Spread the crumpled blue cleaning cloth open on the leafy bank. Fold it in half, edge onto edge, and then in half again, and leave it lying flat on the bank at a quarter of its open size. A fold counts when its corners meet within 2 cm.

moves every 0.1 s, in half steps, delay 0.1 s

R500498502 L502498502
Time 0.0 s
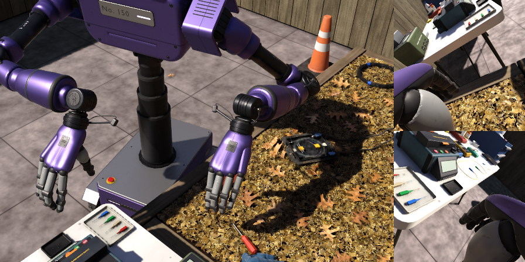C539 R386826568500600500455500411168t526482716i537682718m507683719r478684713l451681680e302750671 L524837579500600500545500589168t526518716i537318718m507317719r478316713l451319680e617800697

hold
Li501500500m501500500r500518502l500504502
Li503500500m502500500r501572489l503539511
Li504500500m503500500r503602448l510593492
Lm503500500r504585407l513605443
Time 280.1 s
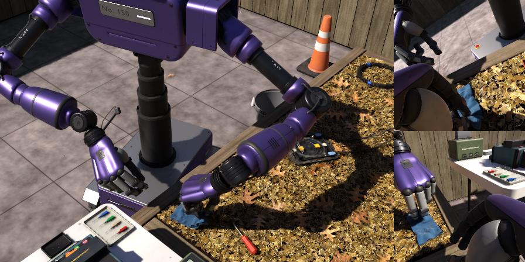C539 R442852602561579507511500401026t526556718i542608719m511608719r483570616l463568605e288776691 L505863572505600498589495454000t527427715i541405718m510407717r482425598l461427589e613779637

R484498548492500504500 L480486512492500486500
R482496560490500504500 L470484516490502482500
R482498566492500504500 L468484520490500482500
R482500564494498504500 L468490520488500482500
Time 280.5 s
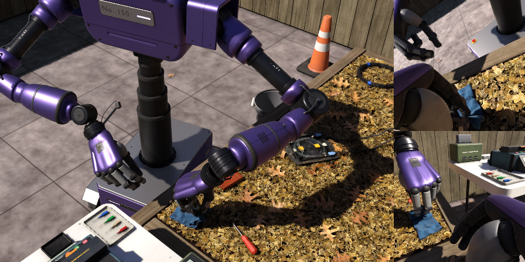C539 R438851611559581501510495401026t526556718i542608719m511608719r483570616l463568605e284781699 L501862574516599493588483455000t527427715i541405719m510407717r482425598l461427589e610780634

R482500562494498506500 L468498520488500480500
R484500558494498506500 L466504520488500478500
R486500554494496504500e480516542 L468508520488502480500
R488500546496496502500e488536554 L468510520488502480500
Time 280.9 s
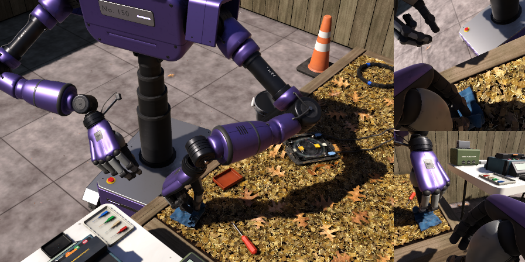C539 R434851623555583495509488401026t526556718i542608719m511608719r483570616l463568605e279787710 L496861577533593484583464458000t527427715i541405719m510407717r482425598l461427589e601785627

R492500536498496502500e498548556 L470514518490500480500
R494502522e504538542 L472516518490500482500
L476518516490502484500
L480516514492502486500
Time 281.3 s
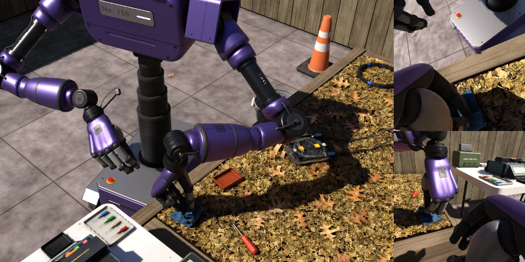C539 R431851630554584494510486402026t526556718i542608719m511608719r483570616l463568605e278797723 L490864580549584476575445462000t527427715i541405719m510407717r482425598l461427589e586796621

R502500502500500500500 L486510510494502490500
L492504506496500496500
hold
hold
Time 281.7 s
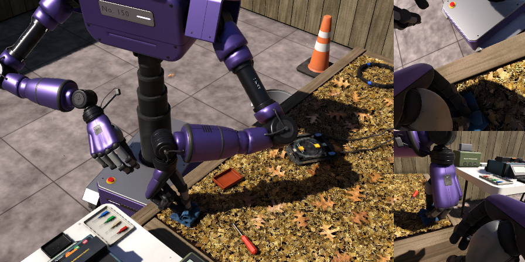C539 R431851630554584494511486402026t526556718i542608719m511608719r483570616l463568605e278797723 L487866582555578472570438465000t527427715i541405719m510407717r482425598l461427589e581798619

hold
hold
L496502504500500500500
L494504506
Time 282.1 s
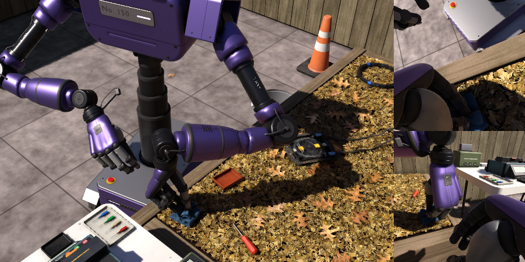C539 R431851630554584494511486402026t526556718i542608719m511608719r483570616l463568605e278797723 L487866582555579472571439465000t527427715i541405719m510407717r482425598l461427589e581798620

L492504508
L492502508
L492502508
L492502506
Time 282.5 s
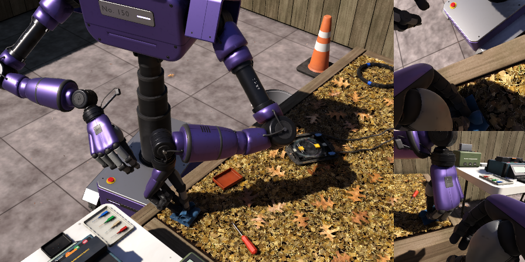C539 R431851630554584494511486402026t526556718i542608719m511608719r483570616l463568605e278797723 L486867583555579472570438465000t527427715i541405719m510407717r482425598l461427589e579800620

hold
hold
hold
L504494500
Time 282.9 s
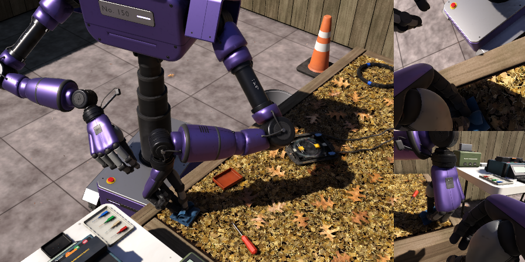C539 R431851630554584494511486402026t526556718i542608719m511608719r483570616l463568605e278797723 L485867583555579472570438465000t527427715i541405719m510407717r482425598l461427589e579800620

L508490498t500498499i499500499m500498500r500501503l501501502
L510490496t499513502i500488501m501486502r500503507l502504508
L510490498t499525502i500485500m501480502r500504514l501502509
L508490498t499525503i501482501m500480502r500502508l501503511
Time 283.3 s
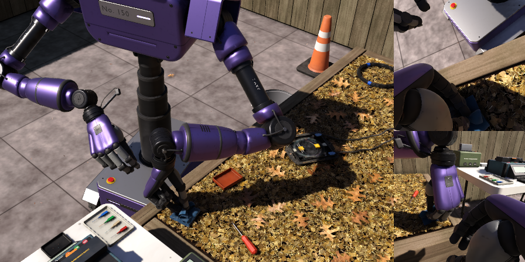C539 R431851630554584494511486402026t526556718i542608719m511608719r483570616l463568605e278797723 L486866583555579472571439465000t527428715i541402718m511403717r482426602l462429592e580799620

L508490496t500515501i501488501
L510490496r500500504l501502505
L510492496m500499500l501500502
L504494500
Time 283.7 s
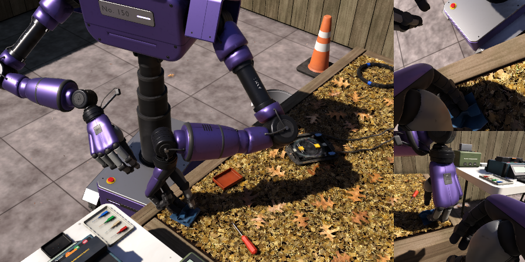C539 R431851630554584494511486402026t526556718i542608719m511608719r483570616l463568605e278797723 L488864582555579472571439465044t526453718i542383720m511383719r482429612l462432604e582797619

Lr500501502
L500498502
hold
hold
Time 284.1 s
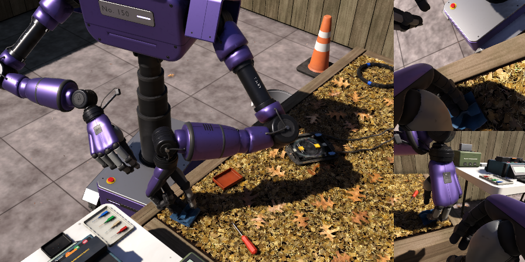C539 R431851630554584494511486402026t526556718i542608719m511608719r483570616l463568605e278797723 L488864582555579472570439465044t526454718i542383720m511383719r482430615l463432604e582797619

L500498502
L498498504502500502500
L496498506504500508500
L498498506506500514500
L506498506510500522500
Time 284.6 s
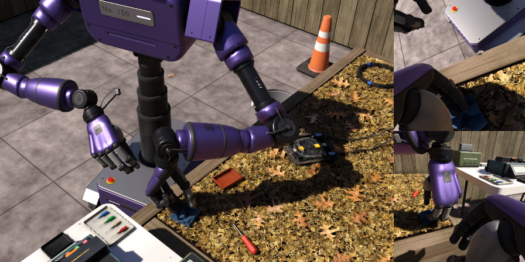C539 R431851630554584494511486402026t526556718i542608719m511608719r483570616l463568605e278797723 L487864582552581474573442463044t526454718i542383720m511383719r482430615l463432604e582797620

L514498506514500528500
L518498506516500530500
L520498506516500532500
L522500504516498532500
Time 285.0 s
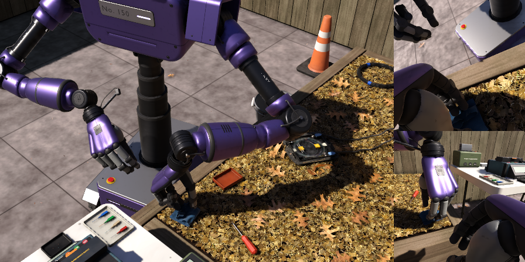C539 R431851630554584494511486402026t526556718i542608719m511608719r483570616l463568605e278797723 L488864584534593483582462457044t526454718i542383720m511383719r482430615l463432604e594792625

L524502504516498532500
L524504506516498530500
L522506506516498530500
L522510508514500528500
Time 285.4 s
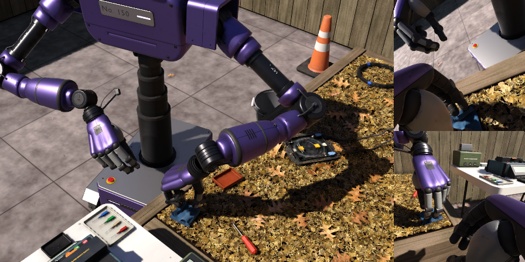C539 R431851630554584494511486402026t526556718i542608719m511608719r483570616l463568605e278797723 L490865586506600496589493455044t526454718i542383720m511383719r482430615l463432604e611783637

L522512508514500524500
L518510508512498518500
L512506504508498510500
L506504504
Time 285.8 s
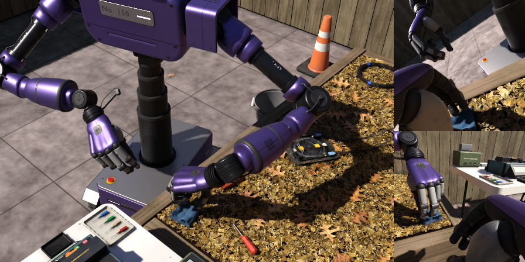C539 R431851630554584494511486402026t526556718i542608719m511608719r483570616l463568605e278797723 L492866588489599504589512455044t526454718i542383720m511383719r482430615l463432604e615782644

hold
hold
hold
L498494496496500494500
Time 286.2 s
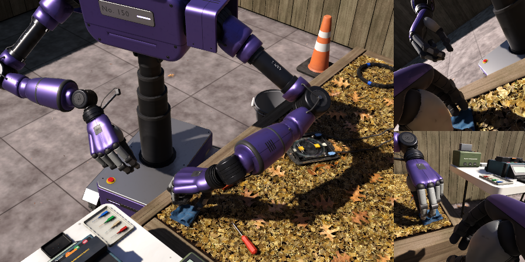C539 R431851630554584494511486402026t526556718i542608719m511608719r483570616l463568605e278797723 L492867588491599505589510455044t526454718i542383720m511383719r482430615l463432604e615783644

L494488490492500486500
L488482482488500476500
L484478474484500470500
L482482466482500470500
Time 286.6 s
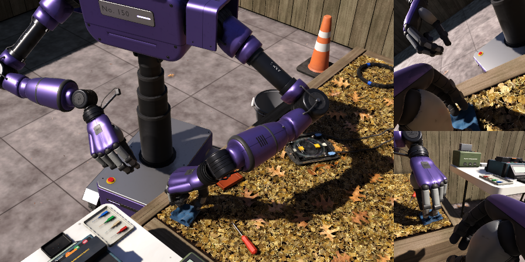C539 R431851630554584494510486402026t526556718i542608719m511608719r483570616l463568605e278797723 L491864584508600497589491455044t526454718i542383720m511383719r482430615l463432604e610782635

L480488464484500472500
L482498470486500478500
L484504478488500486500
L492512490494500494500
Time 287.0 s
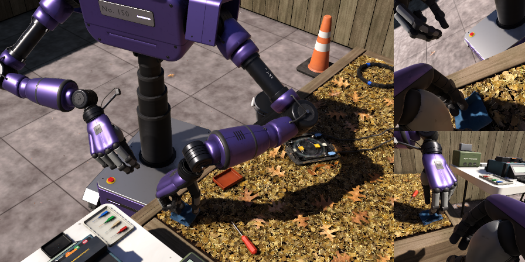C539 R431851630554584494510486402026t526556718i542608719m511608719r483570616l463568605e278797723 L489864576528595487585469457044t526454718i542383720m511383719r482430615l463432604e598787625

L498520498
L502524504
L502522506498502504500
L498512504
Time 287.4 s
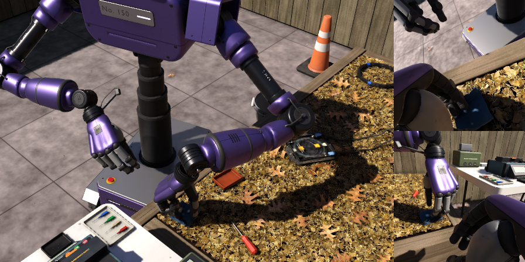C539 R431851630554584494511486402026t526556718i542608719m511608719r483570616l463568605e278797723 L488868575529595487585469457044t526454718i542383720m511383719r482430615l463432604e597789625

L494504504
L492500504
L490500506
L492500506i500498500
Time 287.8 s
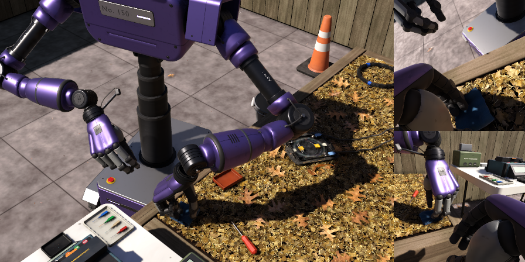C539 R431851630554584494511486402026t526556718i542608719m511608719r483570616l463568605e278797723 L486869576528595486585469457044t526454718i542384720m511383719r482430615l463432604e596790625

L494500504
hold
Lm501499500
Li499498500
hold
Li500498500m500498501
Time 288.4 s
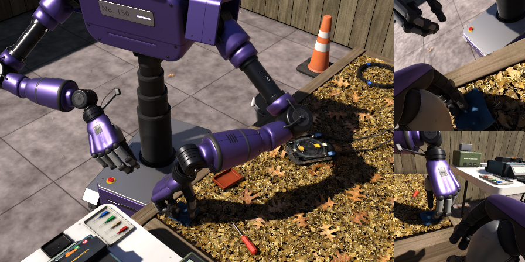C539 R431851630554584494511486402026t526556718i542608719m511608719r483570616l463568605e278797723 L486869576527595486585469457045t526454718i541383719m511383719r482430615l463432604e595791625

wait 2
L500494502
L500488502i500498501
L502480500i500499500
L502472500i500501500m500501500
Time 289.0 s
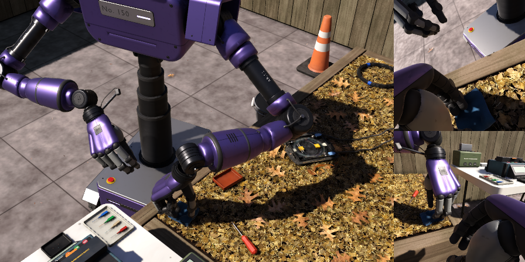C539 R431851630554584494511486402026t526556718i542608719m511608719r483570616l463568605e278797723 L485867576527595486585469457046t526454718i541381720m511382720r482430615l463432604e596790625

L504464494
L506458486502500502500
L512448472504498506500
L518438460506498508500
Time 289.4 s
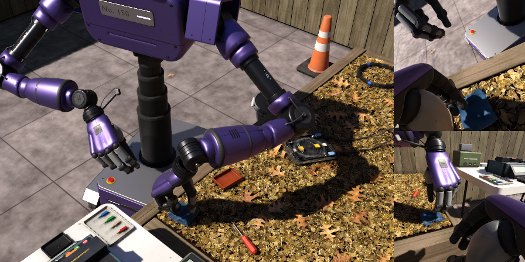C539 R431851630554584494511486402026t526556718i542608719m511608719r483570616l463568605e278797723 L486859574526596486585470456045t526454718i541382719m511383720r482430615l463432604e596788623

L520432452506500508500
L518436454506500508500
L514452466504498506500
L512468476502498502500
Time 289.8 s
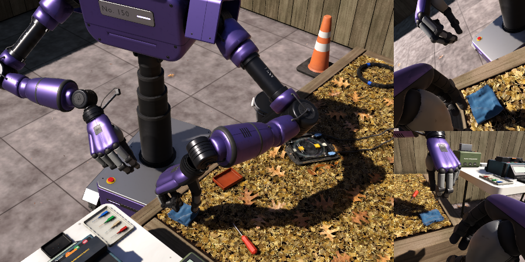C539 R431851630554584494511486402026t526556718i542608719m511608719r483570616l463568605e278797723 L489846565519598490587479455045t526454718i541383719m511383720r482430615l463432604e598782620

L508486490
hold
L500498502
hold
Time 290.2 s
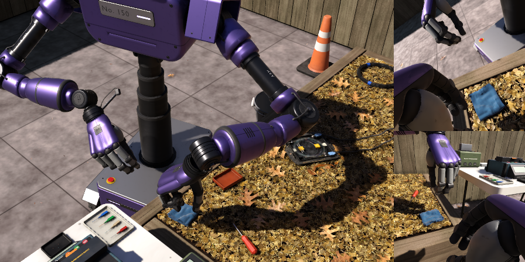C539 R431851630554584494511486402026t526556718i542608719m511608719r483570616l463568605e278797723 L490843563518598491587480456045t526454718i541383719m511383720r482430615l463432604e598780619

hold
hold
R504500496498498502500
R508502490496494504500e504494486
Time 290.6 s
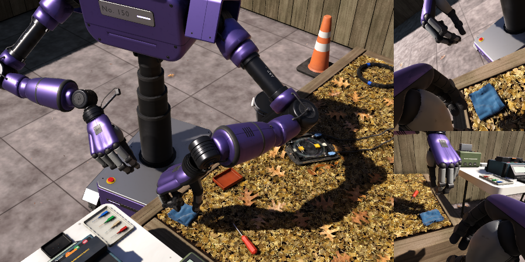C539 R431851630554584494511486402026t526556718i542608719m511608719r483570616l463568605e278797723 L490843562519598491587479456045t526454718i541383719m511383720r482430615l463432604e598780619

R514504476490490506500e512498480 Le478520494
R520504464486488508500e518500474
R526504456482484508500e524504472
R528506450478484508500e528508474
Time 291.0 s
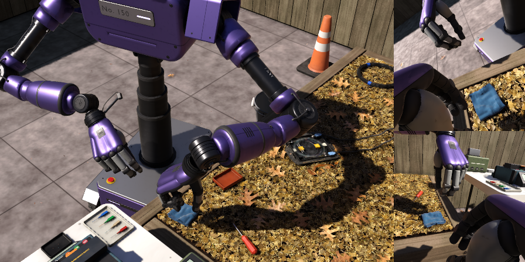C539 R435853622550586491522478405026t526556718i542608719m511608719r483570616l463568605e283798718 L490843562519598491587479456045t526454718i541383719m511383720r482430615l463432604e598781619

R528508448476484508500e530514478
R528508448476484508500e532518484
R528506448476484506500e534520488
R528506448474486504500e532520490
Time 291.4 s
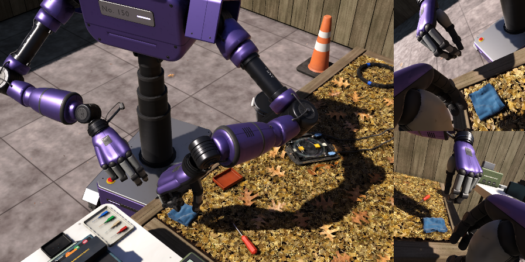C539 R440855612546588485535467412026t526556718i542608719m511608719r483570616l463568605e287799713 L490843563519598490587479456045t526454718i541383719m511383720r482430615l463432604e598781619

R526508448474488502500e532520490
R526510448474488500500e534526494
R526508448474486498500e540532498
R526508450476488498500e542534500
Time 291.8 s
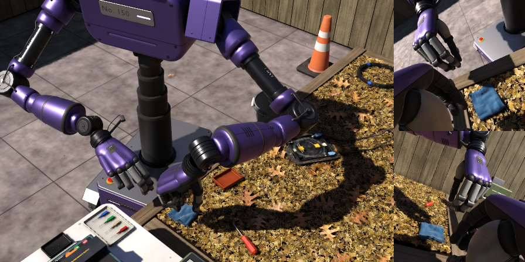C539 R447857598546585475548452426026t526556718i542608719m511608719r483570616l463568605e296802708 L490843563519598491587479456045t526454718i541383719m511383720r482430615l463432604e598781619

R526510448476490498500e544530496
R524510448474490496500e540516484
R520508452476492496500e532502476
R518506460482494496500e528496474
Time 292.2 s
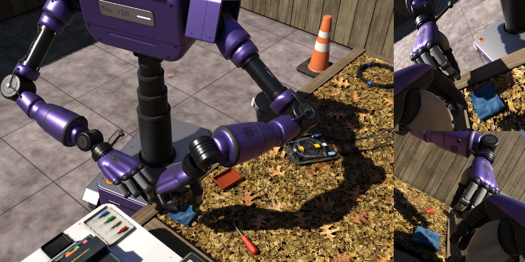C539 R452860586550579466554440440026t526556718i542608719m511608719r483570616l463568605e303804704 L490843562519598490587479456045t526454718i541383719m511383720r482430615l463432604e598781619

R514504474488496496500e524498480
R510502484492498498500e518500486
Re512502494
hold
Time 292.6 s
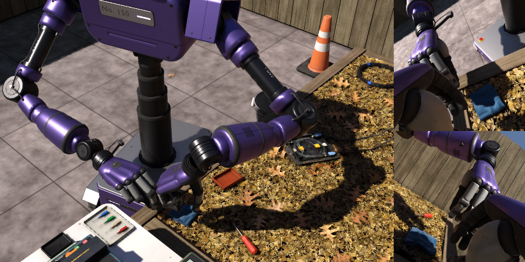C539 R454860581553577463555436446026t526556718i542608719m511608719r483570616l463568605e306804701 L490843563519598491587479456045t526454718i541383719m511383720r482430615l463432604e598781619

R500498502498502500500
hold
R500500504
R492498512 L500502506
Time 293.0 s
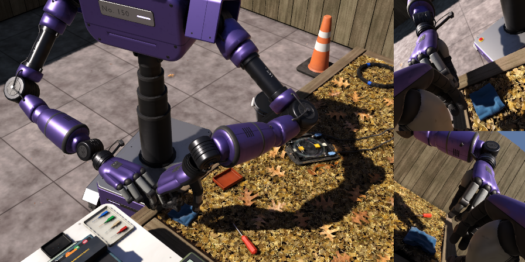C539 R454860581552576462554436446026t526556718i542608719m511608719r483570616l463568605e306805703 L490843562519598491587479456045t526454718i541383719m511383720r482430615l463432604e598781619

R480496526500502500500 L498506510
R462496542502504500500 L494514516498500498500
R450494558502504500500 L492518520496500496500
R442496564504504498500 L492522524496500496500
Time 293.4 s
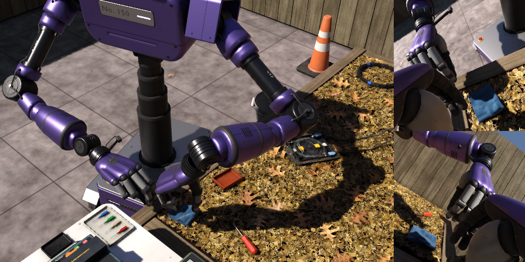C539 R446860589551577461553437444026t526556718i542608719m511608719r483570616l463568605e299808713 L489846565521597490587477456045t526454718i541383719m511383720r482430615l463432604e597782620

R442496566504504498500 L492520524498500496500
R444496566504504500500 L490522524498500496500
R448496562504504500500 L490522522
R460498552 L492526526498500498500
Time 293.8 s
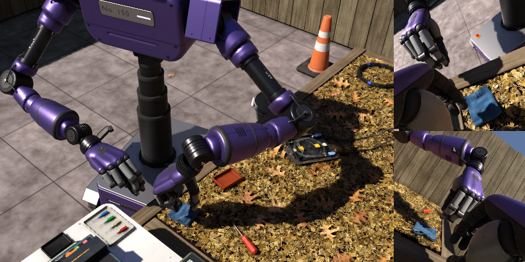C539 R435859601549578461550438440026t526556718i542608719m511608719r483570616l463568605e291811726 L487851569524596488586473457045t526454718i541383719m511383720r482430615l463432604e597784621

R472500536502500500500 L496530524498500498500
R488500518 L496538524
L496540524500500500500
L496540524
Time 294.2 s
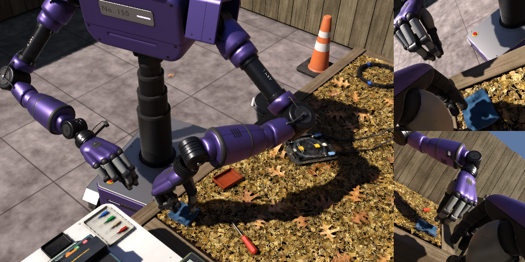C539 R429858608549578461549438439026t526556718i542608719m511608719r483570616l463568605e286812736 L486859575526596488586471457045t526454718i541383719m511383720r482430615l463432604e596788623

L498536518498502500500
L500528512
L500524506
L502518502
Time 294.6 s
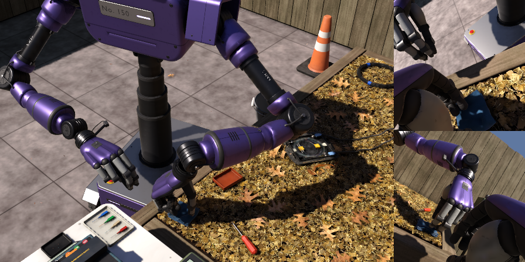C539 R429859607549578461550438439026t526556718i542608719m511608719r483570616l463568605e286811735 L485866577526596487585470457045t526454718i541383719m511383720r482430615l463432604e596789625

L502516502
L504510498
L506504498
L508500496
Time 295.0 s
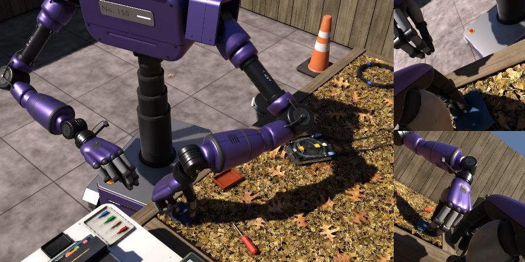C539 R429859607549578461550438439026t526556718i542608719m511608719r483570616l463568605e285811735 L486869577526596487585471456045t526454718i541383719m511383720r482430615l463432604e596790626

L510500494
L508500494m499500499
hold
L502500500
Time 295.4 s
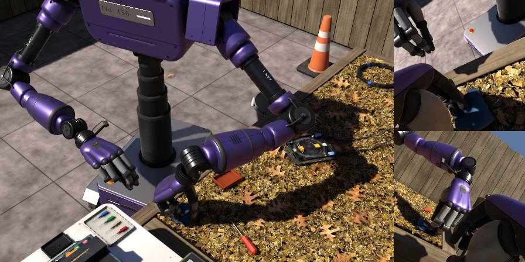C539 R429859607549578461550438439026t526556718i542608719m511608719r483570616l463568605e285811735 L487869575525596487585471456045t526454718i541383719m511383719r482430615l463432604e597790626

Li500501500
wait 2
L502494502i501500500m501500501
L502486502
L502478500
L502470500i500499500
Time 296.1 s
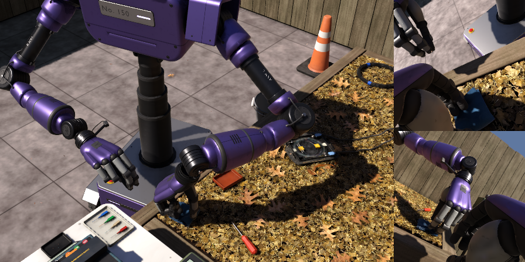C539 R429859607549578461550438439026t526556718i542608719m511608719r483570616l463568605e285811734 L487867575526596487585471456044t526454718i542384719m511383719r482430615l463432604e597789626

L506458492
L510448482502498502500i499500500
L514436468504498504500
L518430458504500506500
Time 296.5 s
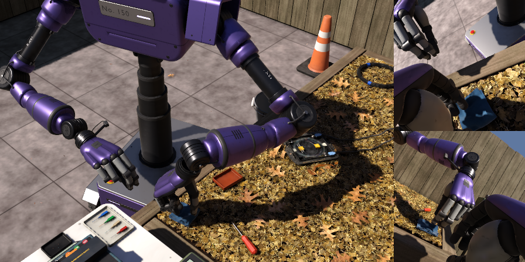C539 R429859607549578461550438439026t526556718i542608719m511608719r483570616l463568605e285811734 L488860573525596486585472456045t526454718i542383719m511383720r482430615l463432604e599786624

L518424454504500506500
L520426458506498506500
L516442466504498504500
L512464478502498502500
